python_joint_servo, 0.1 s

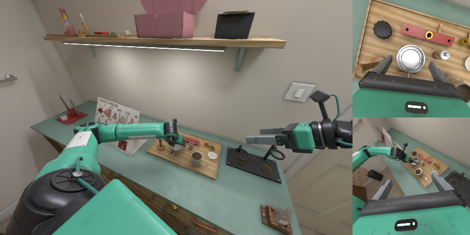R joints 56 24 -30 119 -96 87 12, 510 -16 385, 13 81 -58, 91 -33 -25, 110. L joints 47 62 -63 117 -135 78 67, 563 346 72, 41 11 -91, 24 -97 0, 103. Torso joints 632. Base. Camera 128 50 659, 67 45 -58, 56 -83 0
right.servo_j([0.984, 0.417, -0.523, 2.082, -1.679, 1.512, 0.214])
right.gripper.move(0.110)
left.servo_j([0.828, 1.089, -1.096, 2.045, -2.356, 1.360, 1.174])
left.gripper.move(0.103)
torso.move(0.632)
base.move(0.000, 0.000, 0.000)

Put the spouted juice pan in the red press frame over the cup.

left.servo_j([0.818, 1.076, -1.101, 2.016, -2.369, 1.341, 1.166])
